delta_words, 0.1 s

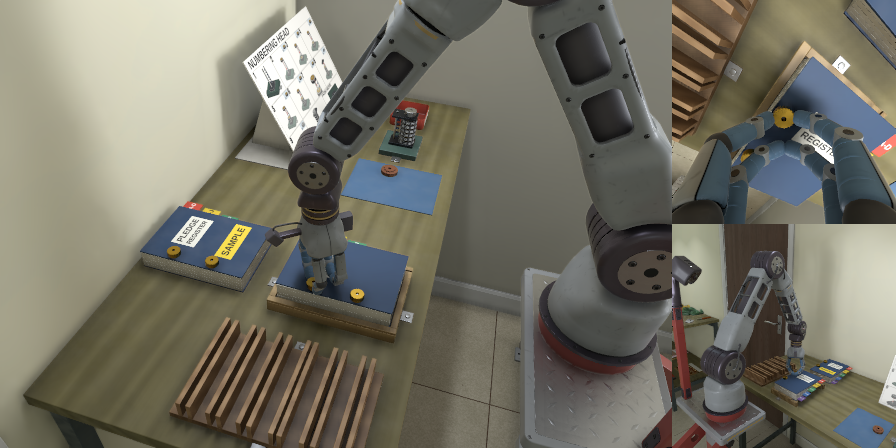R 10 666 638, 6 100 3, -35 0 94, 18, tips 18 -17 147, 18 17 146, -18 6 142, -18 -5 142. Base. Camera 747, 3 65 76, 100 -5 0

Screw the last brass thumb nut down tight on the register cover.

R right 1 up 1 near 8 cw 28 close 15t500516493i500478490m500490496r500510495 B500500500
